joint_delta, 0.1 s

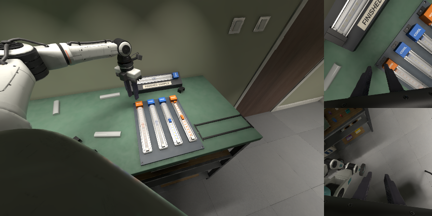R joints 113 102 -96 135 -82 104 30, 259 -400 153, 0 0 -100, 8 -100 0, 38. L joints 95 62 -102 79 94 -83 16, 501 440 70, 0 -1 -100, -1 -100 1, 38. Torso joints 388. Base. Head 30 46. Camera 140 41 498, 60 35 -72, 50 -87 0

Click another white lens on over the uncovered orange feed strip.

R502498503500504504502500 L506531491437503498274500 T498 B500500500
